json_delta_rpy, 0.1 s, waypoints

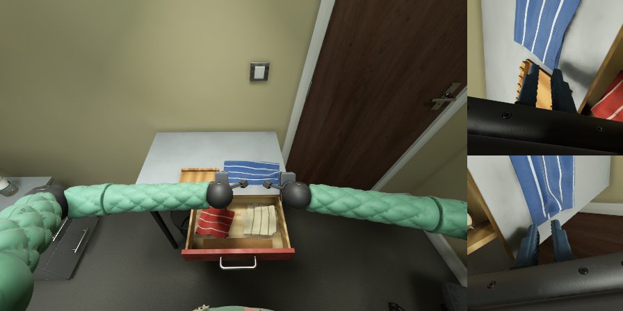R 625 -203 848, 74 0 -67, 67 0 74, 18. L 630 43 848, 75 0 -67, -67 0 -75, 18. Base. Head 0 46. Camera 142 -2 1516, 69 0 -72, 0 -100 0

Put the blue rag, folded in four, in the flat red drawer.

{"right": {"position": {"x": 9.1, "y": 3.5, "z": 4.2}, "rotation": {"roll": -2.8, "pitch": 2.9, "yaw": 3.7}, "grip": 0.19}, "left": {"position": {"x": 1.6, "y": -3.0, "z": 3.4}, "rotation": {"roll": -2.8, "pitch": 2.9, "yaw": 3.9}, "grip": 0.19}, "base": {"forward": 0.0, "left": 0.5, "turn_left": 0.0}, "head": {"pan": 0.7, "tilt": -0.4}}
